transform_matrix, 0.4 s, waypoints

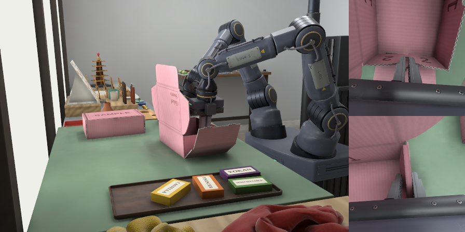R 541 -107 47, 50 3 -86, 2 -100 -3, 19. L 511 119 78, 1 -11 -99, -100 -1 -1, 6. Base. Camera 984 1125 377, -33 -92 -21, -94 35 -2
right matrix: 0.864 0.019 0.503 0.541 0.002 -0.999 0.035 -0.107 0.504 -0.029 -0.863 0.047; gripper: 0.019
left matrix: 0.012 -1.000 0.008 0.511 -0.994 -0.012 -0.107 0.119 0.107 -0.007 -0.994 0.078; gripper: 0.006
base: 0.000 0.000 0.000

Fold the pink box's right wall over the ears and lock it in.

right matrix: 0.865 0.008 0.501 0.542 0.006 -1.000 0.007 -0.110 0.501 -0.003 -0.865 0.037; gripper: 0.017
left matrix: 0.011 -1.000 0.001 0.511 -0.994 -0.011 -0.104 0.120 0.104 0.000 -0.995 0.070; gripper: 0.009
